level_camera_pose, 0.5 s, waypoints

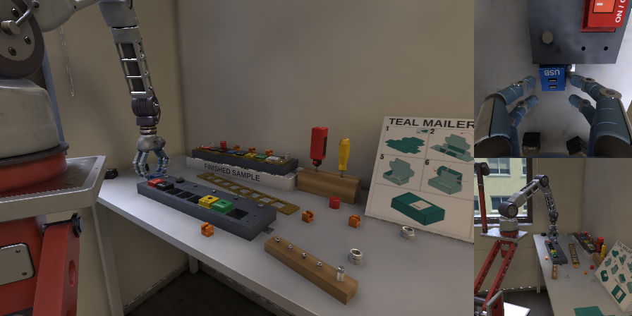R -332 278 862, 0 100 -1, -58 0 -81, 54, tips 19 -35 147, 18 35 146, -18 35 147, -18 -35 147. Camera 324, 0 25 97, 100 1 0
R417569465500600499442500419054t500500500i500500500m500500500r500500500

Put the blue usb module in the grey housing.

R417572465500600499442500419041t500506500i500495500m500491500r500509500
